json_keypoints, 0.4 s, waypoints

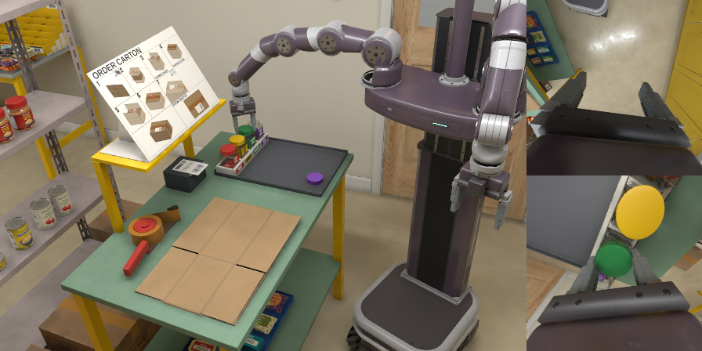R 198 -709 110, -1 1 -100, 82 -57 -1, 58. L 398 303 304, 0 0 -100, 0 100 0, 94. Base. Camera 1380 640 1080, -57 -61 -56, -69 72 -8
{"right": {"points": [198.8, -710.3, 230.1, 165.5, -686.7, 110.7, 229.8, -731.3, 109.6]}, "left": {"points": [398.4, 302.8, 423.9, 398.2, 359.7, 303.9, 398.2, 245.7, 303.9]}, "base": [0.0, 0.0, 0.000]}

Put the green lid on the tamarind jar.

{"right": {"points": [200.3, -708.5, 226.3, 197.5, -671.4, 106.5, 201.1, -744.6, 106.2]}, "left": {"points": [398.6, 302.8, 423.8, 398.5, 359.8, 303.7, 398.5, 245.8, 303.8]}}
